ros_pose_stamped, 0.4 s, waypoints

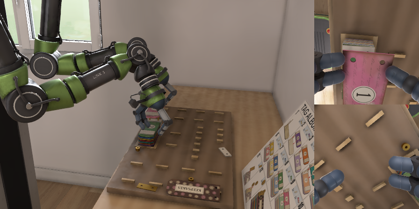R 442 43 132, 0 0 -100, -84 54 0, 50, tips 0 -35 131, 12 33 132, -12 33 132. L 408 282 127, 4 -3 -100, 100 1 4, 45, tips 0 30 129, 12 -32 131, -12 -32 132. Base. Camera 638 -836 583, -19 91 -37, 98 21 1
right_pose: {position: {x: 0.4415, y: 0.0429, z: 0.1315}, orientation: {x: -0.479, y: 0.878, z: 0.001, w: 0.002}}
right_gripper: {position: 0.0504}
right_thumb: {thumb_x: 0.0000, thumb_y: -0.0346, thumb_z: 0.1310}
right_index: {index_x: 0.0115, index_y: 0.0330, index_z: 0.1324}
right_middle: {middle_x: -0.0115, middle_y: 0.0328, middle_z: 0.1322}
left_pose: {position: {x: 0.4080, y: 0.2816, z: 0.1271}, orientation: {x: 0.702, y: 0.712, z: 0.004, w: 0.025}}
left_gripper: {position: 0.0448}
left_thumb: {thumb_x: 0.0000, thumb_y: 0.0298, thumb_z: 0.1289}
left_index: {index_x: 0.0115, index_y: -0.0320, index_z: 0.1309}
left_middle: {middle_x: -0.0115, middle_y: -0.0321, middle_z: 0.1317}
base: {forward: 0.0000, left: 0.0000, turn_left: 0.000}

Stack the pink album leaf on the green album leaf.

right_pose: {position: {x: 0.4418, y: 0.0431, z: 0.1314}, orientation: {x: -0.479, y: 0.878, z: 0.001, w: 0.002}}
right_gripper: {position: 0.0509}
right_thumb: {thumb_x: 0.0000, thumb_y: -0.0348, thumb_z: 0.1310}
right_index: {index_x: 0.0115, index_y: 0.0333, index_z: 0.1325}
right_middle: {middle_x: -0.0115, middle_y: 0.0331, middle_z: 0.1323}
left_pose: {position: {x: 0.3968, y: 0.2530, z: 0.0986}, orientation: {x: 0.702, y: 0.712, z: -0.002, w: 0.035}}
left_gripper: {position: 0.0300}
left_thumb: {thumb_x: 0.0000, thumb_y: 0.0154, thumb_z: 0.1225}
left_index: {index_x: 0.0115, index_y: -0.0195, index_z: 0.1263}
left_middle: {middle_x: -0.0115, middle_y: -0.0216, middle_z: 0.1289}
